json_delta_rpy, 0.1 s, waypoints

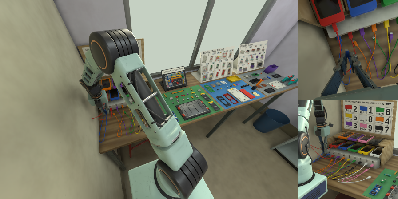R 522 255 91, 8 0 -100, -2 -100 0, 11. Base. Camera -5 109 708, 64 -22 -74, -32 -95 0

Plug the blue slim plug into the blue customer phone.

{"arm": {"position": {"x": 3.0, "y": -6.0, "z": 16.8}, "rotation": {"roll": -0.2, "pitch": 0.4, "yaw": 0.0}, "grip": 0.04}, "base": {"forward": 0.3, "left": 0.0, "turn_left": 0.0}}
